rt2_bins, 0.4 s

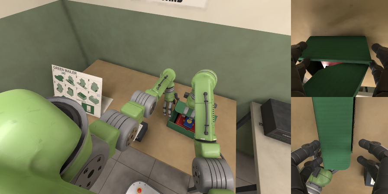R 555 30 248, 20 0 -98, -98 -1 -20, 70, tips 19 -43 145, 18 43 145, -18 44 145, -18 -43 145. L 630 137 81, -14 -34 -93, 99 -10 -12, 120, tips 18 68 147, 18 -68 146, -18 -69 146, -18 68 146. Base. Camera 99 40 818, 55 33 -77, 51 -86 0

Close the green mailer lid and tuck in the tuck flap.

0 148 119 129 127 173 128 112 128 128 128 128 128 128 128 128 128 128 128 128 128 128 128 128 128 128 12 128 128 128 128 128 128 128 129 127 128 128 128 128 128 128
